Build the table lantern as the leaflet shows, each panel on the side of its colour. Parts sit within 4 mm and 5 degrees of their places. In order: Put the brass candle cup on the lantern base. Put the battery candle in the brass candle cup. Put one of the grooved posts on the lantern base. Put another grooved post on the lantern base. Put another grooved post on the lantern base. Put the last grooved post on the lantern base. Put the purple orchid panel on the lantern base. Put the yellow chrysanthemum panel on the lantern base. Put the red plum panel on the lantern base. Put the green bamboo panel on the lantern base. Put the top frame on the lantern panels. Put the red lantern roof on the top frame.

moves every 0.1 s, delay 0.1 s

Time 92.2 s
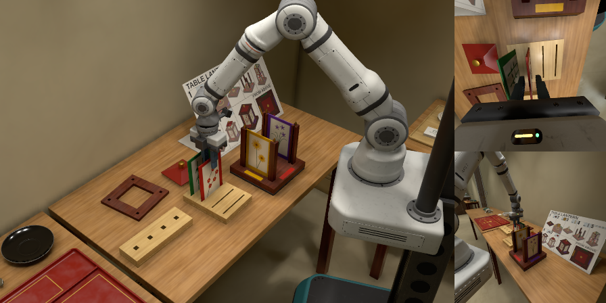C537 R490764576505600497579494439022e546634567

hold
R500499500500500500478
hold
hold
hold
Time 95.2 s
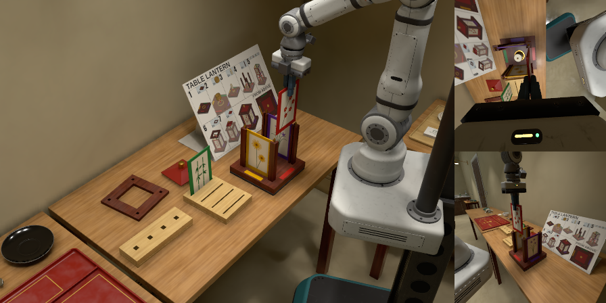C537 R550712601501600500578499437002e614606554

hold
hold
R500502500
R501504500
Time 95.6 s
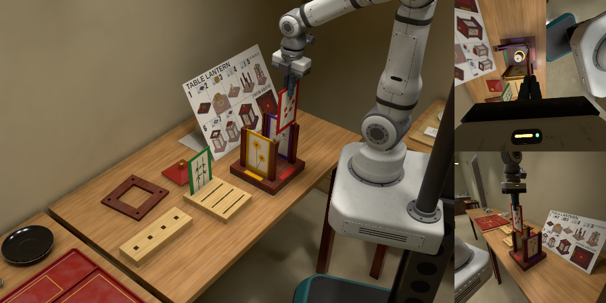C537 R550712601501600500578499437002e614606554

R500506500
R500506499
R500505499
R500505500
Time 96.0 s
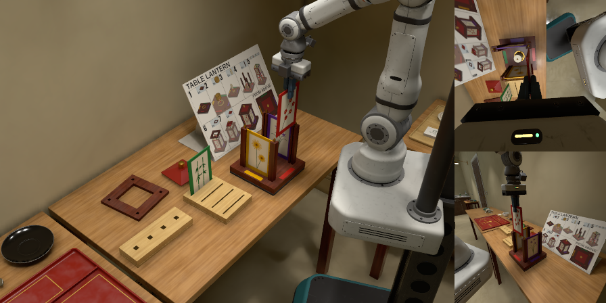C537 R550715601501600500578499437002e613606555

R500505500
R500506500
R500506500
R500505500
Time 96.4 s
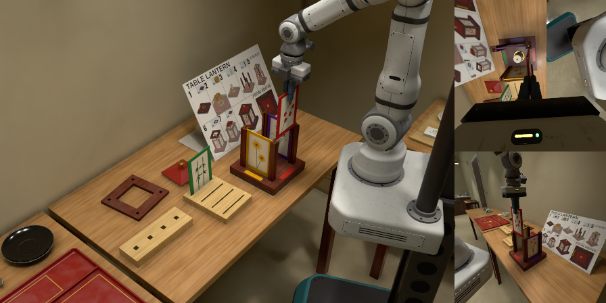C537 R550717601501600500578499437002e612606555

R500505500
R500505500
R500503500
hold
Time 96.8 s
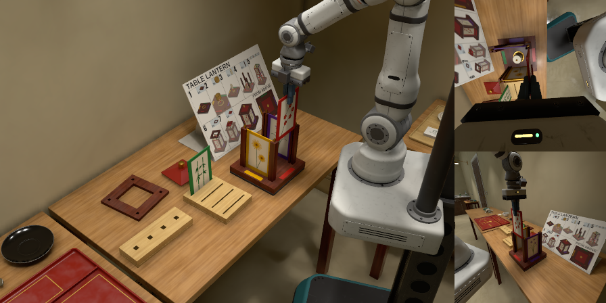C537 R550720601501600500578499437002e611607556

hold
R500510500
R500522500501500501500
R500531500
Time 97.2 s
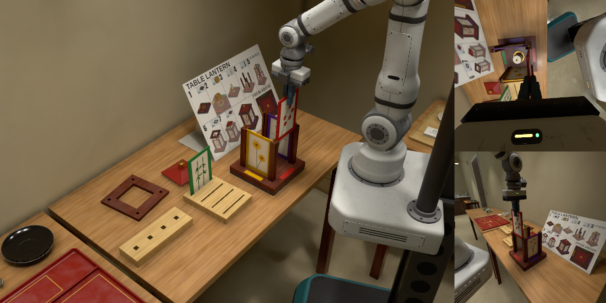C537 R550721601501600500578499437002e609607557

R500535500
R500538500
R500538500
R500538500
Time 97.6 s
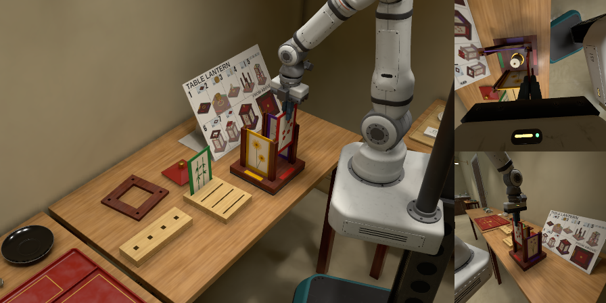C537 R550736601500600500578500437002e600608564

R501537499
R500532500
R500526500
R500518500
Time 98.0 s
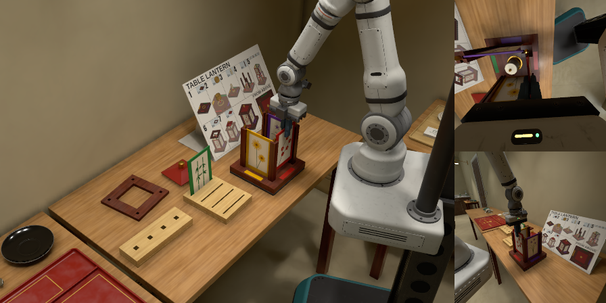C537 R550752601500600500578500437002e587612574

R500510500
hold
hold
R500502500
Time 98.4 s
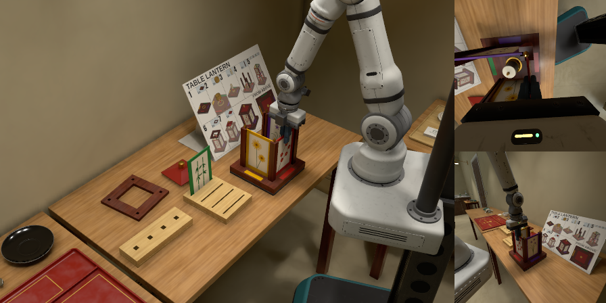C537 R550757601500600500578501437002e582614577

hold
R500500500
hold
hold
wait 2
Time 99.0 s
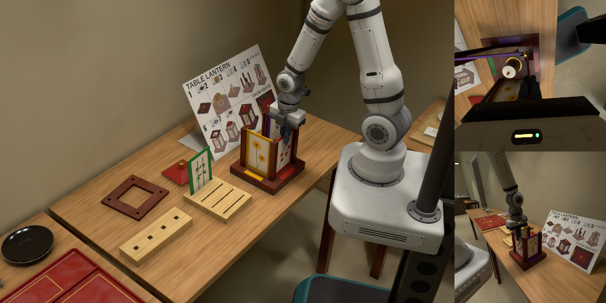C537 R550757601500600500578501437002e582614577

hold
hold
hold
R500500500500500500517
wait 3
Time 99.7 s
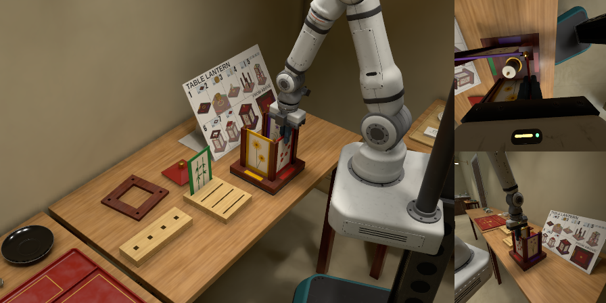C537 R550757601500600500578500437008e582614577

hold
hold
R500489500
R499479500500500500503
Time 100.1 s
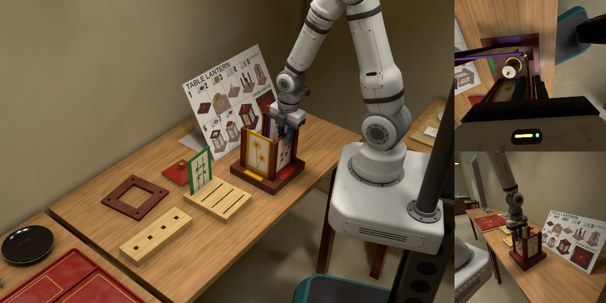C537 R550757601500600500578500437019e582614577

R496474499
R489475499
R471479498
R455485495499499499500
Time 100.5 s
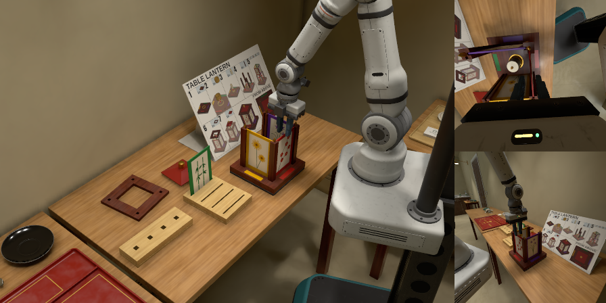C537 R548747600500600501578501437022e590611571

R443492490
R437497487499499499500
R436502484498499499500
R437506482498499499500
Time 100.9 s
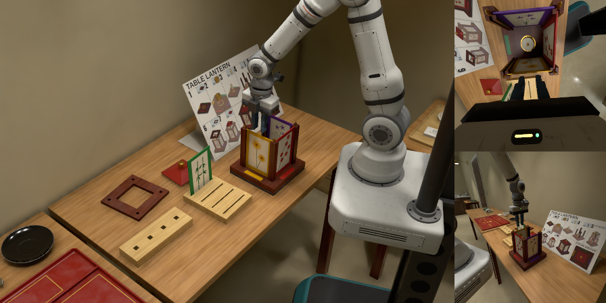C537 R525743597501600500578499438022e579614571

R437510482499499499500
R438511481499499499500
R442513482
R448513484499499500500
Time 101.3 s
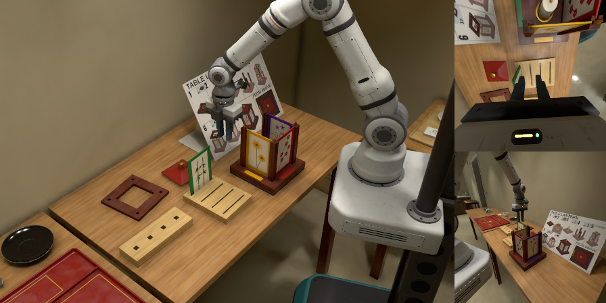C537 R498746589504600498579496439022e560623571

R462513488499499500500
R477512492
R490508497
hold
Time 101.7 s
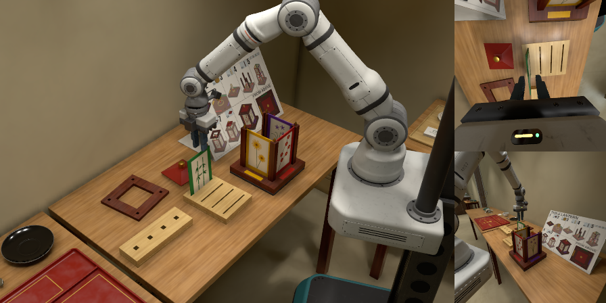C537 R481752583505600497580494440022e547633569

hold
hold
hold
R501508500
R501516500499500500500
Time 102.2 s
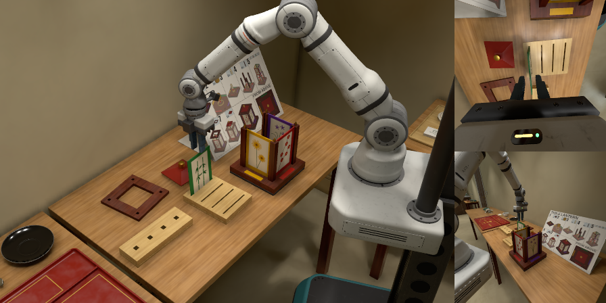C537 R480752583504600497580495440022e546633569

R501522499
R501523499
R501519499
R501514500
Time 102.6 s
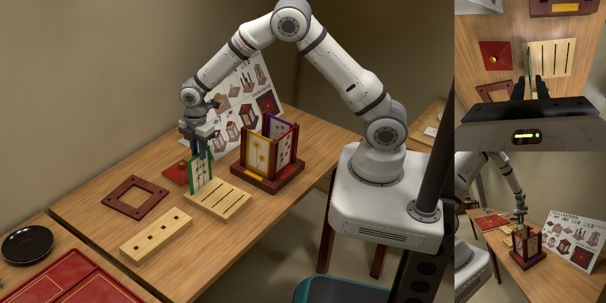C537 R480761583505600496580494440022e543637570

R501507500
hold
hold
R500500500500500500478
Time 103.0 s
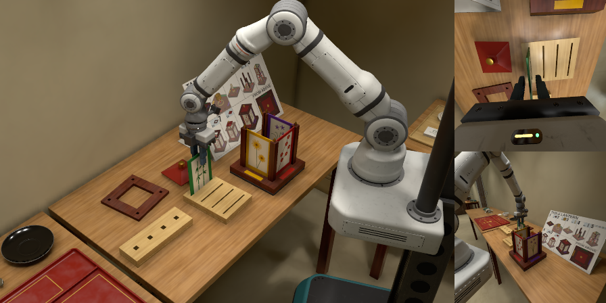C537 R481765583505600496580494440022e541639571

hold
hold
hold
hold
hold
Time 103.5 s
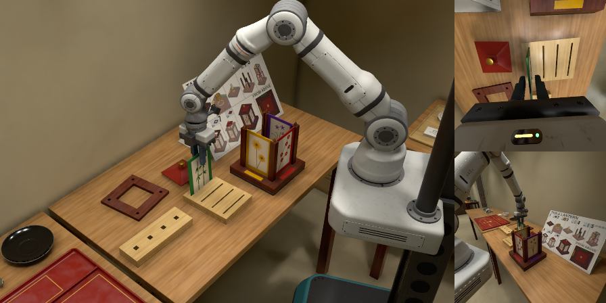C537 R481765583505600496580494440016e541639571

hold
hold
hold
hold
R500490500
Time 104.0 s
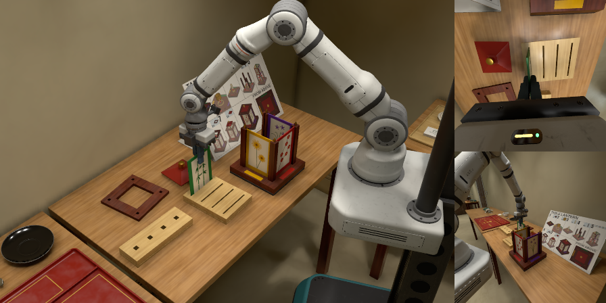C537 R481765583504600496580494440002e541639571

R500480501
R502471504500502500500
R505466507500507500500
R511463513500518500500
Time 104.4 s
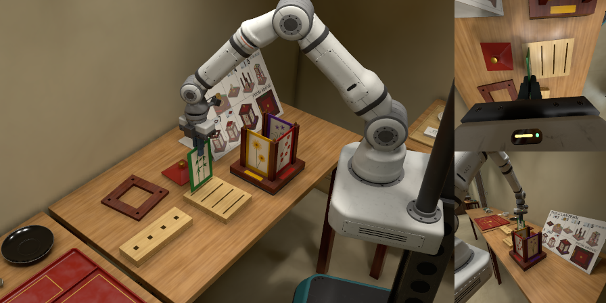C537 R481756584504600496578494438002e544635570

R517463518500529500500
R519465520501534500500
R518470519501537500500
R517473517500538500500
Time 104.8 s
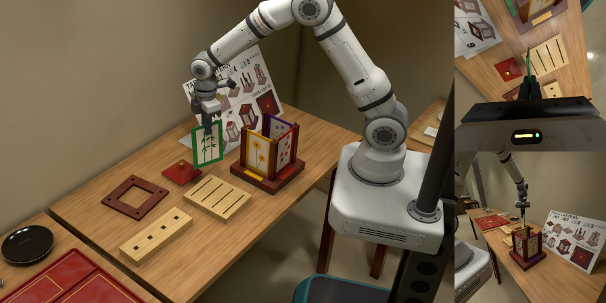C537 R488740591502600496545495411002e556626572

R516475516500538500500
R515476516501538499500
R515477515501538499500
R515478515501538500500
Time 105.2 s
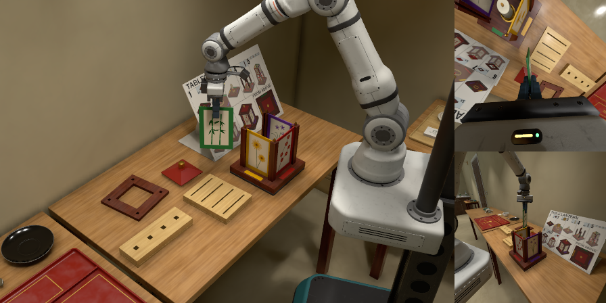C537 R495730598500600496489496401002e566620573

R515479514501539500500
R515479514500539499500
R514480514500538499500
R515481514501538499500
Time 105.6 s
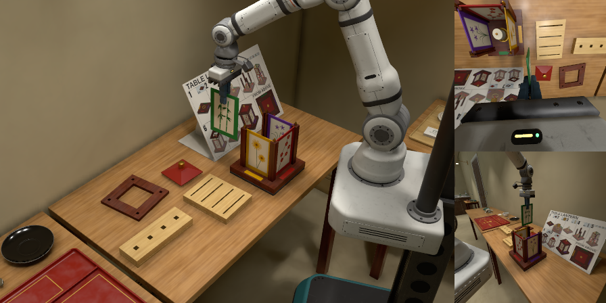C537 R501720605498600497436497423002e575616572

R516482513501539499500
R516483513500539499500
R517485513500539499500
R518486513500539499500
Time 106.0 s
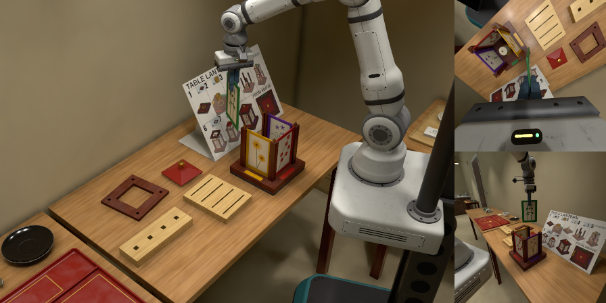C537 R508713610498600499404498471002e581613571

R520487512500539499500
R522490512500539499500
R524494512500538499500
R526500511500535499500
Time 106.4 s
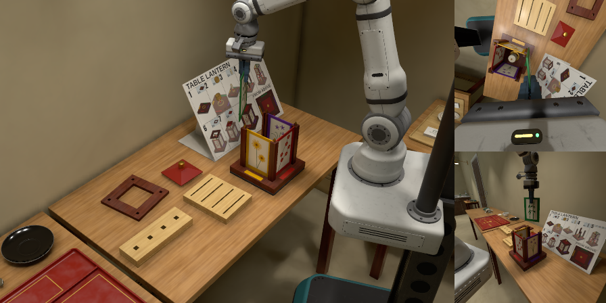C537 R517708616500600500404500530002e588611570

R526506509500530499500
R519512506500519500500
R511514503500509500500
R504510501
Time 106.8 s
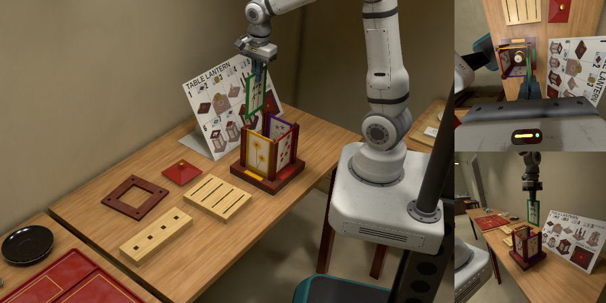C537 R527711619500600500422500562002e592610570

hold
hold
hold
R500501500
R499503501
